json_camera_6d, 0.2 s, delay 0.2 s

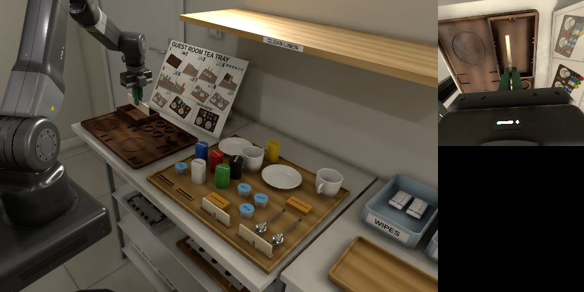R -314 -173 1236, -8 83 55, 72 -34 60, 4. Base. Camera 1459, 4 -85 -52
{"arm": {"position": [-0.314, -0.173, 1.236], "rotation": [-0.687, -0.446, 0.574, 0.723, -0.335, 0.604], "gripper": 0.004}, "base": [0.000, 0.000, 0.000]}

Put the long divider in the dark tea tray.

{"arm": {"position": [-0.328, -0.185, 1.265], "rotation": [-0.687, -0.453, 0.567, 0.722, -0.336, 0.606], "gripper": 0.000}, "base": [0.000, 0.000, 0.000]}
